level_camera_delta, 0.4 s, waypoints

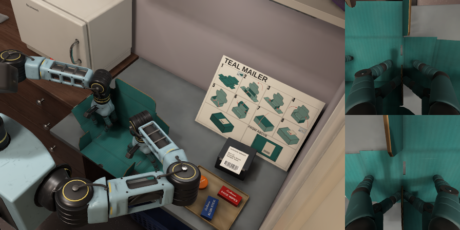R -1 1122 796, 9 99 11, -81 1 59, 112, tips 18 -67 132, 19 69 130, -19 7 127, -19 -7 127. L -172 1088 918, 0 100 0, -81 0 59, 39, tips 19 27 131, 19 -27 131, -19 -8 127, -19 6 126. Base. Camera 1139, 7 74 67, 100 -9 0

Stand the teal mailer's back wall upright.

R502511500500501501493t501505502i500486505m500489494r500511494 L501502502499500500523t500516498i500484498m500486503r500514504 B500500500
